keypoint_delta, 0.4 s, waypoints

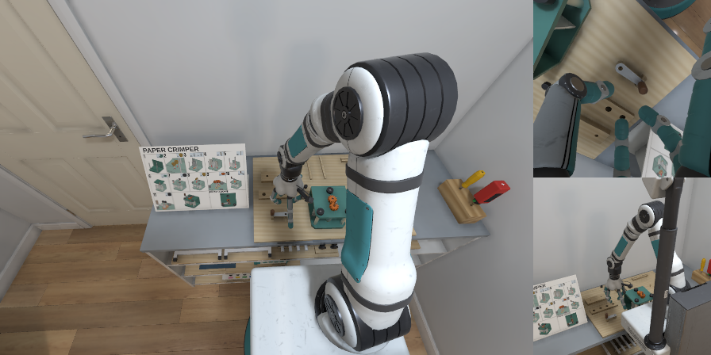R 77 740 443, 1 100 1, -97 0 24, 41, tips 0 -28 147, 113 -36 129, 17 23 147, -17 23 147, -110 -36 132. Base. Camera 905, 0 81 59, 100 0 0

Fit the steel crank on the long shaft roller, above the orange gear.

R449550500494500498502500494t500500500i500500500m500500500r500500500l497499497 B500500500
